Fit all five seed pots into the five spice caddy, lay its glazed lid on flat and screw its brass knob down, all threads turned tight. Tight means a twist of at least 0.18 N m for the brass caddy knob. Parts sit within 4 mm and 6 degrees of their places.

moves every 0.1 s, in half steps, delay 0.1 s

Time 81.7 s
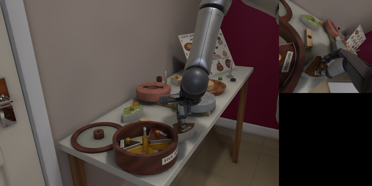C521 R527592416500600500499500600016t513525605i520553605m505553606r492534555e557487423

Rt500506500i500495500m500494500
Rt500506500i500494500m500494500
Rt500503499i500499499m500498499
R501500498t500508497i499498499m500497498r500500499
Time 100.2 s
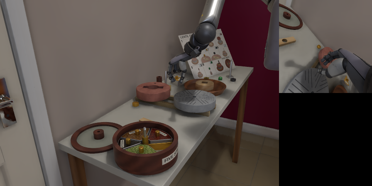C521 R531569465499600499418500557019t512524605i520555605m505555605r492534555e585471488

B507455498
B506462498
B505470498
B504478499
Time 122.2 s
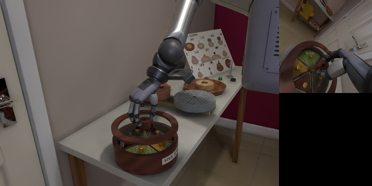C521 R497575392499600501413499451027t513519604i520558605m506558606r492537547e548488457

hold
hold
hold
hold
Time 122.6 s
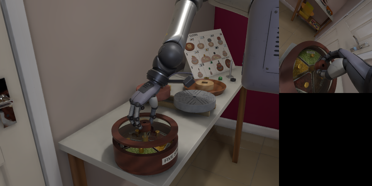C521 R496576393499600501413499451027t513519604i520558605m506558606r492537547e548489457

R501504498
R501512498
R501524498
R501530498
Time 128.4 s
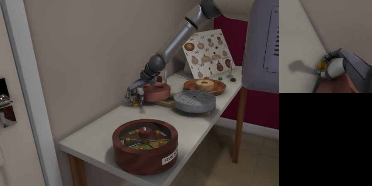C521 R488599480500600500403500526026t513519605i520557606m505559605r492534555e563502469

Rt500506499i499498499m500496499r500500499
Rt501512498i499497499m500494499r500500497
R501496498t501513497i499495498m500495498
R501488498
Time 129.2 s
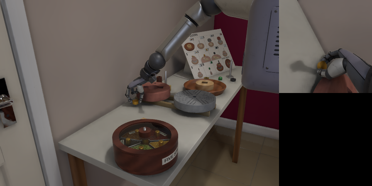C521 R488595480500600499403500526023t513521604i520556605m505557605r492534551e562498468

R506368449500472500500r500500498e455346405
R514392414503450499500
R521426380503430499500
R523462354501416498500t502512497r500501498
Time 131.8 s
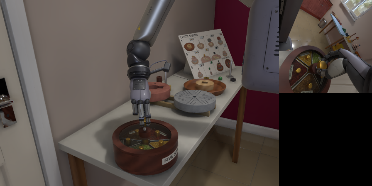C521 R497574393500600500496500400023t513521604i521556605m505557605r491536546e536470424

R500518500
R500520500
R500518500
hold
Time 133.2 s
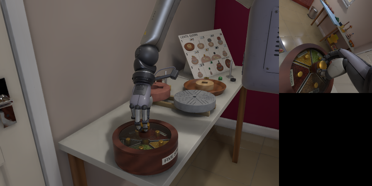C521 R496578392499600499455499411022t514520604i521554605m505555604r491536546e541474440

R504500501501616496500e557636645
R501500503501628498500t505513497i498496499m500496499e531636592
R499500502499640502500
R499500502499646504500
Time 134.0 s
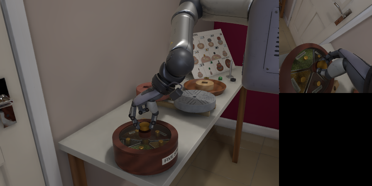C521 R497578393501600499410501544022t515522604i520556606m505556605r491536546e536507449

R501500498502632501500
R501500496502602501500
R501500496502566501500
R501500498502534501500
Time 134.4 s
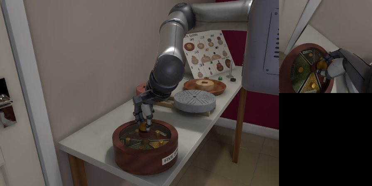C521 R496578393500600500460500592022t514521605i520556605m505556605r491536546e529512438

hold
hold
hold
Rt501510498i499494499m500496499
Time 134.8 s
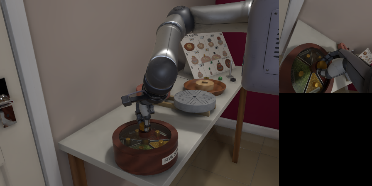C521 R496578393500600500469500595024t514520605i520557605m505557605r491536546e528513437

Rt500504499i499498499m500498499
Rt500499500i500501500m500501500
Rt500498500i500502500m500502500
Rt500497500i500503500m500503500
Rt500496500i500504500m500504500
Rt500496500i500505500m500505500r500499503
Rt499498500r500499504
Rr501499504
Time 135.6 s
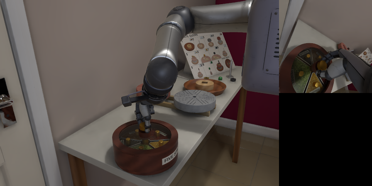C521 R496578393500600500469500595034t514516605i520562606m505562605r491535549e528513437

Rr501499505
Rr500499504
R501498498500490500500r500499504
R501498498500476500500
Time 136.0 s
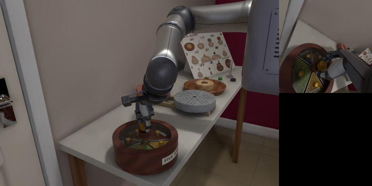C521 R496578393500600500468500595035t513516605i520563606m505563605r491534554e528513437

R500498500500444500500e507426511
R500500500500412500500
R500498500500386500500
R503498499500372500500e549440562
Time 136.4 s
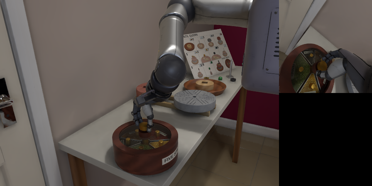C521 R496578393499600500438500579035t513516605i520563606m505563605r492534555e529504439

R503496499500366500500
R503498499500366500500
R503498499500366500500
R501498498500366500500
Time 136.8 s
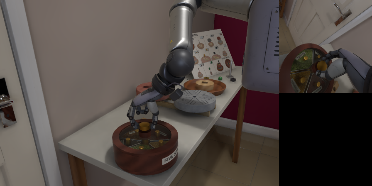C521 R496578393500600500400500504035t513516605i520563606m505563605r492534555e541493452

R501496498500366500500
R499496497499366502500
R499496497497366501500
R499496497498370499500
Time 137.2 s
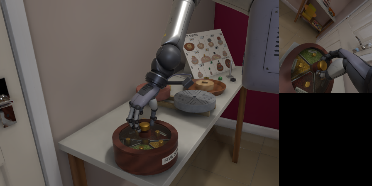C521 R496578393500600500427500432035t513516605i520563606m505563605r492534555e544480449

R500494500498394499500
R503494499501424498500t500503500i500497500m500498500e466468413
R504496499499456497500t500505500i500494500m500495500
Rt500505500
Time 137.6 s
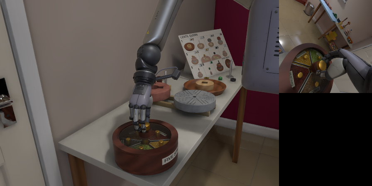C521 R496578393500600500470500405031t513518605i520561606m505561605r492534555e538472433

Rt500505500i500494500m500495500
Rt500504500i500498500m500495500
Rt500502499i500498499m500499499
Rt500506499i499496499m500498499r500500499
Rt501511497i499494498m500496498r500500497
Rt501512497
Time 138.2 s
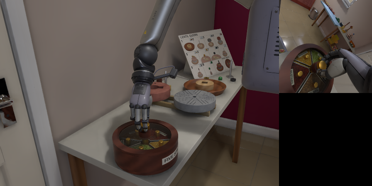C521 R496578393501600500473500404025t513520605i520558605m505558605r492534555e537473432

R501498498500510500500i499493498m500494498
R501498498500524500500r500500498
R499498497499556502500i499493499r500500498
R499500496499586502500r500500498
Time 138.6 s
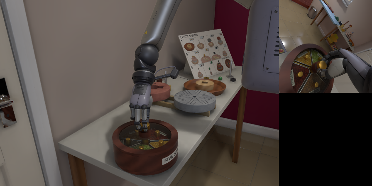C521 R496578393501600500468500405024t513521604i520557605m506557605r492534552e538473433

R501500496500610500500e555594640
R504498499501620496500t501513497i499496499m500498500r500500498
R502498501501628498500
R501496503502634501500t505513497r500501498e495602534
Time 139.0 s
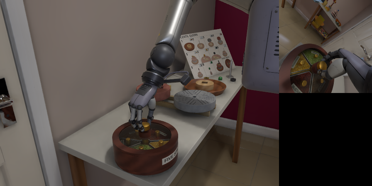C521 R496578392501600499423500437023t510520604i520555605m505556604r492534550e546484452

R500496500501636503500
R499496497501636503500m499495498r500501499
R499498497499636502500
R499498497499636502500
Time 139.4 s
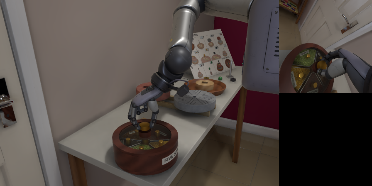C521 R497578393501600500400501509023t512522604i520557605m505557605r492535548e542499455

R499498497501634503500i499493499m500496499r500501499
R499498497502632501500
R501496498502612501500
R501496496502584501500
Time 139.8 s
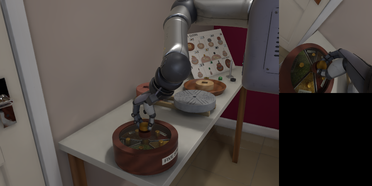C521 R496578393500600499443501582023t513521604i520556606m505556605r492536547e530509440

R501498498502550501500
R499498497t502510498i499494498m500497499
Rt502508498i499495498m500498499
R499498497500504500500
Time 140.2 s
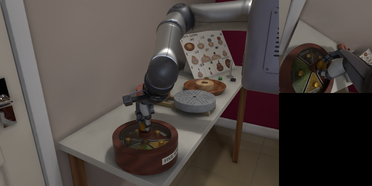C521 R497578393500600500468500595023t513521604i520556606m505556605r492536547e528511437

Re494454485
R501498498500500500500
hold
Rt503509498m500497499
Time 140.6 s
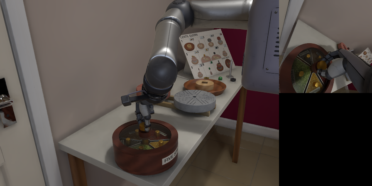C521 R496578393500600500470500595023t512521604i520557605m505557605r492536547e527506435

Rt503508499
Rt502506499i500496499m500498499
Rt500502500i500499500m500499500
Rt500499500i500501500m500501500
Rt500498500i500502500m500503500
Rt500497500i500503500m500504500
Rt500496500i500504500m500504500
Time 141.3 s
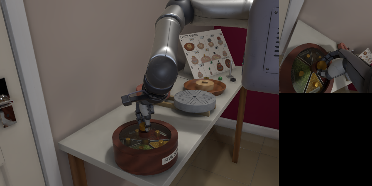C521 R496578393500600500469500595027t512519604i520559605m505559605r492536547e527505435

Rt500497500i500504500m500503500r500499502
Rr500499504
Rt501499500r500499505
Rr500499505
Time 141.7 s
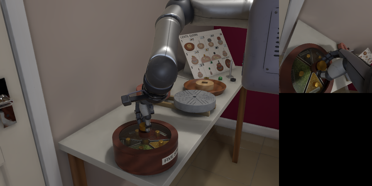C521 R496578393500600500469500595034t512516604i520563605m505562605r492535549e527505435

R500498500500498500500r500499504
R500498500500486500500r500499503
R500498500500464500500r500500502
R500500500500428500500e518470529
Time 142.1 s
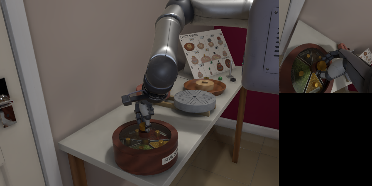C521 R496578393500600500467500595034t513516604i520563605m505563605r492534554e527505435

R500498500500394500500
R501498498500368500500e548450566
R503498499500358500500
R503498499500354500500
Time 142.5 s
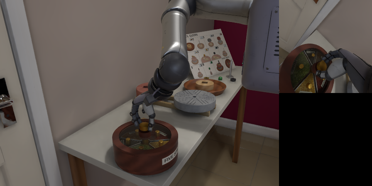C521 R496578393500600500424500565035t513516604i520563605m505563605r492534555e532498442

R503498499500354500500
R503498499500352500500
R503498499499352502500e541428509
R501498498499352502500
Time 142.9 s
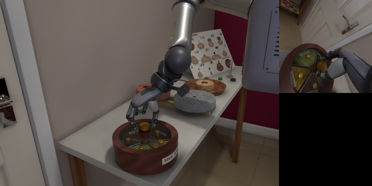C521 R497578393501600500403501475035t513516604i520563605m505563605r492534555e545487453

R498496499497354501500
R498496499498356499500e450420370
R498494499498366499500e444450364
R500494500498394499500
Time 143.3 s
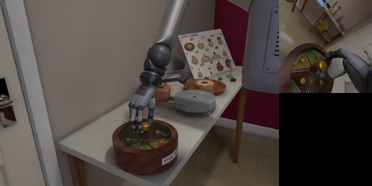C521 R496578393500600500446500416035t513516604i520563605m505563605r492534555e541476442

R503494499499428497500t500505500i500494500m500495500
R504498499501462498500
Ri500494500m501495500
R501500498500494500500t500504500i500494500m501495500
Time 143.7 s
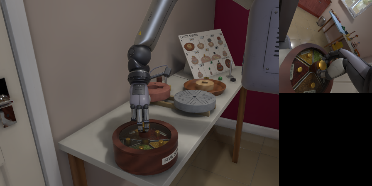C521 R496578393500600500494500400028t513519604i520559606m505559605r492534555e535473428

R501498498t500501500i499498500m500499500
Rt500505499i499497499m500498499
Rt501510497i499496498m500496498r500500498
Rt501512497i499494498m500495498
R501498498500504500500t501510497r500500497
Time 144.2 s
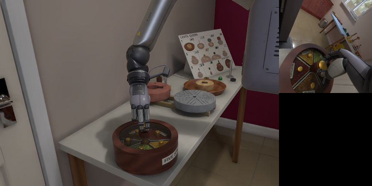C521 R496578393500600500496500400024t513521604i520557605m505557605r492534554e535473427

R501498498500516500500t500511498i499493499m500494498
R501498498500534500500r500500498
R499498497499570502500t501511498r500500498
R499498497499600502500
